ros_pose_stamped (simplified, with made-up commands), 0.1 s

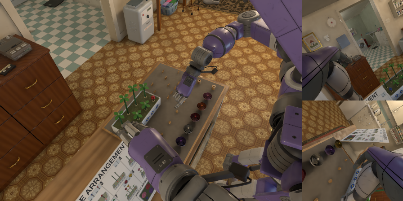R 417 -48 175, 33 6 -94, -6 100 4, 48, tips 15 3 124, 15 89 125, 6 44 74, -10 40 66. L 343 350 501, 40 -27 -88, -83 29 -47, 96, tips 15 12 123, 21 -106 124, 4 -106 125, -13 -107 122. Base. Camera 223 503 909, 33 -52 -78, -88 -46 -7
right_pose: {position: {x: 0.4168, y: -0.0479, z: 0.1750}, orientation: {x: -0.028, y: 0.985, z: 0.024, w: 0.170}}
right_gripper: {position: 0.0483}
right_thumb: {thumb_x: 0.0149, thumb_y: 0.0033, thumb_z: 0.1240}
right_index: {index_x: 0.0153, index_y: 0.0895, index_z: 0.1252}
right_middle: {middle_x: 0.0065, middle_y: 0.0439, middle_z: 0.0743}
right_ring: {ring_x: -0.0100, ring_y: 0.0402, ring_z: 0.0656}
left_pose: {position: {x: 0.3428, y: 0.3498, z: 0.5015}, orientation: {x: -0.547, y: 0.799, z: -0.231, w: 0.094}}
left_gripper: {position: 0.0960}
left_thumb: {thumb_x: 0.0150, thumb_y: 0.0120, thumb_z: 0.1231}
left_index: {index_x: 0.0211, index_y: -0.1057, index_z: 0.1242}
left_middle: {middle_x: 0.0040, middle_y: -0.1062, middle_z: 0.1253}
left_ring: {ring_x: -0.0125, ring_y: -0.1069, ring_z: 0.1215}
base: {forward: 0.0000, left: 0.0000, turn_left: 0.000}

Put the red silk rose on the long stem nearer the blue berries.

right_pose: {position: {x: 0.3822, y: -0.0583, z: 0.1472}, orientation: {x: -0.110, y: 0.976, z: 0.035, w: 0.184}}
right_gripper: {position: 0.0478}
right_thumb: {thumb_x: 0.0157, thumb_y: 0.0041, thumb_z: 0.1240}
right_index: {index_x: 0.0153, index_y: 0.0896, index_z: 0.1252}
right_middle: {middle_x: 0.0065, middle_y: 0.0439, middle_z: 0.0736}
right_ring: {ring_x: -0.0100, ring_y: 0.0402, ring_z: 0.0657}
left_pose: {position: {x: 0.3428, y: 0.3500, z: 0.5013}, orientation: {x: -0.548, y: 0.799, z: -0.231, w: 0.094}}
